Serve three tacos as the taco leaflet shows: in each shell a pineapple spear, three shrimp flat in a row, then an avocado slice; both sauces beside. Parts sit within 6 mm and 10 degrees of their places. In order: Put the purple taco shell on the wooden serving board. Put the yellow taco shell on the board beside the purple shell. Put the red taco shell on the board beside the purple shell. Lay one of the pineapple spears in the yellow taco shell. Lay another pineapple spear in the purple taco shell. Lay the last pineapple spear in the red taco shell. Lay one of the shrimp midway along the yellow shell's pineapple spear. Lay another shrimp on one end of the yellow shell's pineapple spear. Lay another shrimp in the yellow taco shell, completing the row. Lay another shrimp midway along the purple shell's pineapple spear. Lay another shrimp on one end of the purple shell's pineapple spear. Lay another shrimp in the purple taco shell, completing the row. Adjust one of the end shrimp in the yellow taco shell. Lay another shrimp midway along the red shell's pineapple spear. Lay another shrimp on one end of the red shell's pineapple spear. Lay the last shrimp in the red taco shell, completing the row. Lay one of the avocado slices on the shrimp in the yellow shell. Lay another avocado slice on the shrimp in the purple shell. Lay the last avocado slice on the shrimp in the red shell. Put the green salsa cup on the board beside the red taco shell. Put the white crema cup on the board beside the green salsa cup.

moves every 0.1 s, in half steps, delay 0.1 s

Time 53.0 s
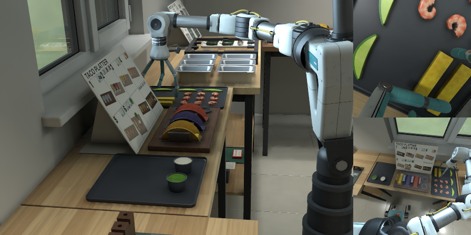C522 R475656704500600500483500402127t500553654i568539699m432540699e564587689

R502510499
R500504498
hold
R503498497
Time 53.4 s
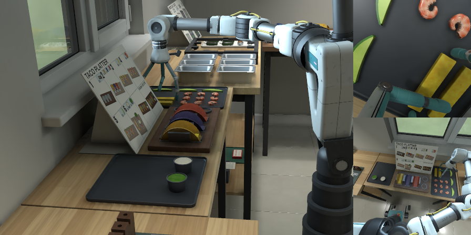C522 R475658704500600500483500402127t500553654i568539699m432540699e564587689

hold
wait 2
Ri496498501m505497501
hold
hold
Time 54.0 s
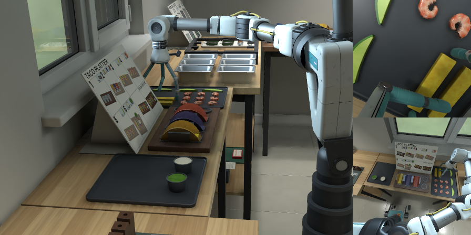C522 R475659704500600500483500402124t500553654i566538700m435538700e564587689

Ri498499500m503498500
hold
hold
Ri498499500m503499500
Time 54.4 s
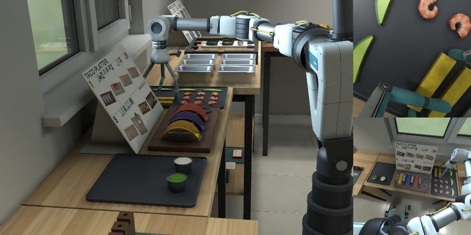C522 R475659704500600500483500402120t500553654i564537700m437536700e564587689

Rm504499500
hold
Ri497499500m505499500
Rm505498500
Ri495500501
hold
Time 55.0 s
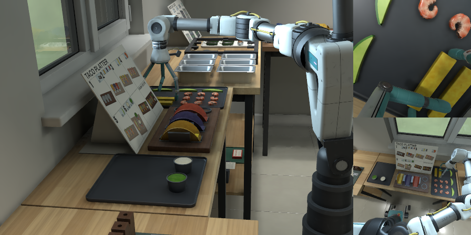C522 R475659704500600500483500402118t500553654i565537700m440534699e564587689

hold
R503476497
R505452495
R518422486
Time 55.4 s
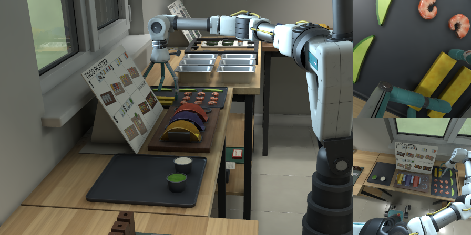C522 R476656704500600500483500402118t500553654i564537700m439534699e565586690

R536406472
R552408441
R560424408
R559452376500500498500
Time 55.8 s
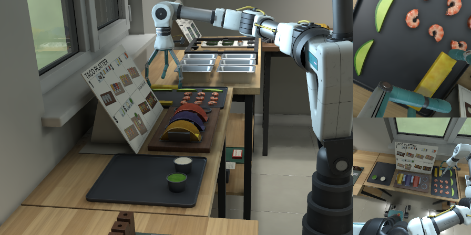C522 R482641696499600500483500402118t500553654i564537700m439534699e571583692

R553476359
R546492346
R538498343499498498500
R535500342e484496496
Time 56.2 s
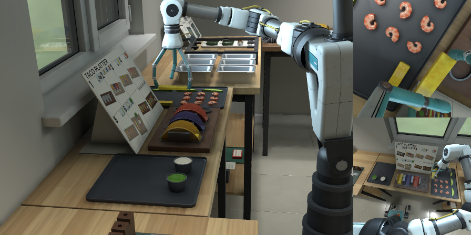C522 R490638671499600501483501402118t500553654i564537700m439534699e575584693

R531500341
R529500340
R525500339
R522500341
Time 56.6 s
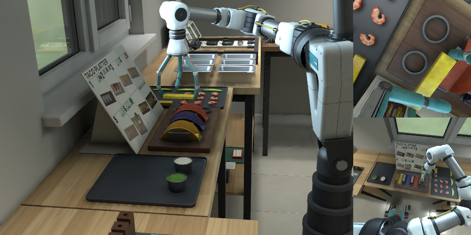C522 R495639644500600501483501401118t500553654i564537700m439534699e567583690

R521500347
R519498363e431494469
R516500384498498500500e441492471
R512498418
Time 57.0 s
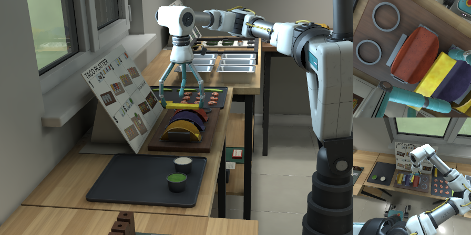C522 R498639619500600501484501401118t500553654i564537700m439534699e554582685

R508498450
hold
R504498493498500501500
R503498497
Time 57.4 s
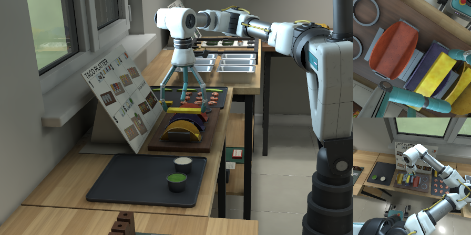C522 R498639613500600500484500401118t500553654i564537700m439534699e550581683

hold
hold
R500510498
R502524499
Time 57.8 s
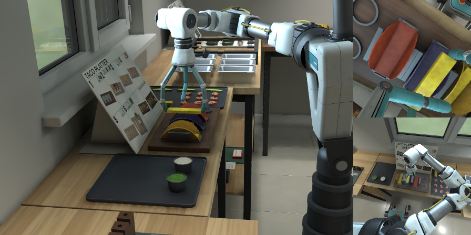C522 R498640613500600500484500401118t500553654i564537700m439534699e551581683

R502542499
R502552499
R502552499
R502544499
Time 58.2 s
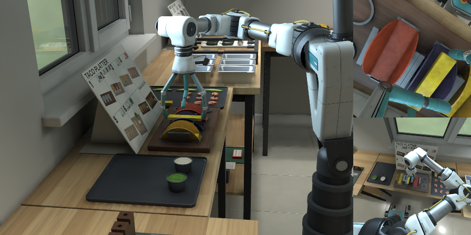C522 R498648613500600500484500401118t500553654i564537700m439534699e551585683

R503530497
R503518497
hold
R502502499
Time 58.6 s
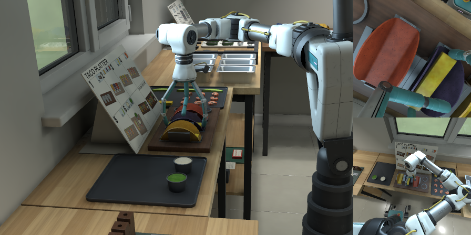C522 R498653613500600500484500401118t500553654i564537700m439534699e552586684

hold
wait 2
Ri503501500m496502500
Ri503502500
Ri503502500m495503499
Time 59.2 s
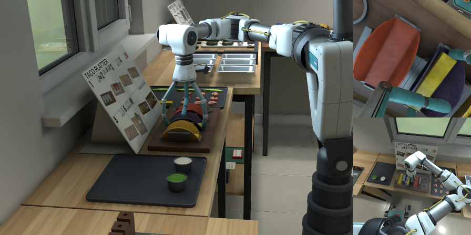C522 R498653613500600500484500401121t500553654i566538700m438535699e552586684

Rm497502500
hold
hold
Ri500500499
hold
Rm500501500
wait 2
R503472497
R503446497
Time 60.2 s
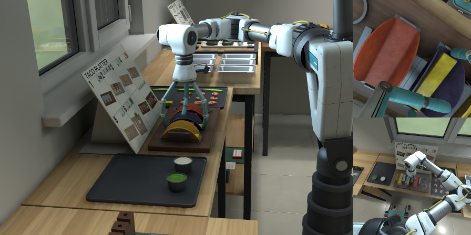C522 R498653613500600500484500401125t500553654i568539699m434538699e552586684

R501424496
R500424498
R503446505
R506470516
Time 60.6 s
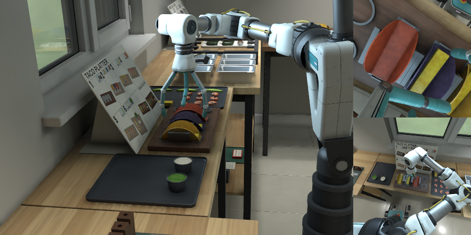C522 R498641613500600500484500401126t500553654i568539699m434538699e551582683

R513488546
R520496579
R525500615e604504546
R525500642500502500500e619506545
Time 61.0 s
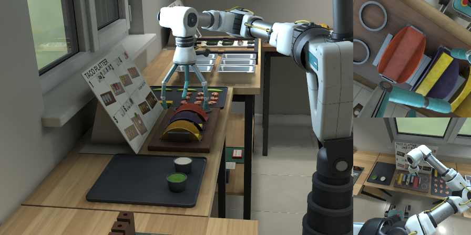C522 R500639623500600500484500401126t500553654i568539699m434538699e562583688

R521506659e624506541
R513512666
R499518664502502499500
R485524663
